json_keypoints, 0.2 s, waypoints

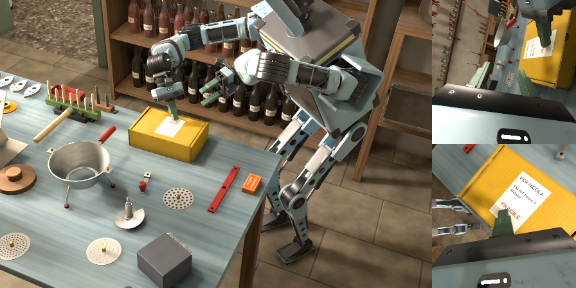R 576 -89 94, -4 57 -82, 100 6 0, 0. L 494 -15 210, 95 14 -27, -24 -21 -95, 60. Base. Camera 1238 1341 1265, -39 -66 -64, -88 48 5
{"right": {"points": [580.4, -158.4, 192.2, 566.1, -90.1, 94.1, 586.1, -88.9, 94.1]}, "left": {"points": [379.9, -31.8, 242.2, 484.6, -23.9, 171.8, 503.8, -7.0, 247.4]}, "base": [0.0, 0.0, 0.000]}

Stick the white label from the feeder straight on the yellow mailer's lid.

{"right": {"points": [580.6, -158.3, 186.6, 566.1, -90.0, 88.5, 586.0, -88.9, 88.4]}, "left": {"points": [380.0, -32.1, 241.9, 484.6, -24.1, 171.3, 503.8, -7.2, 247.0]}, "base": [0.0, -0.1, 0.000]}
